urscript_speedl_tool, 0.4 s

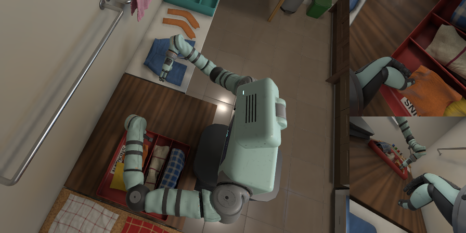R 17 932 602, -20 92 -34, -41 -40 -82, 23, tips 13 22 104, 17 57 105, 3 57 106. L -97 984 240, -19 79 -58, -25 -61 -75, 0, tips 13 -33 104, 18 -46 104, 3 -46 104. Base. Camera 1024, 8 92 37, 100 -8 0

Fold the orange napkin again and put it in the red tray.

speedl(in_tool([0.000, 0.000, 0.000, 0.00, 0.00, 0.00]), a=5) # right
rq_move(183) # right
set_thumb([0.000, 0.000, 0.000]) # right
set_index([0.000, 0.000, 0.000]) # right
set_middle([0.000, 0.000, 0.000]) # right
speedl(in_tool([0.000, -0.022, 0.010, 0.00, 0.00, 0.00]), a=5) # left
rq_move(255) # left
set_thumb([0.000, 0.000, 0.000]) # left
set_index([0.000, 0.000, 0.000]) # left
set_middle([0.000, 0.000, 0.000]) # left
set_base([0.000, 0.000, 0.000])
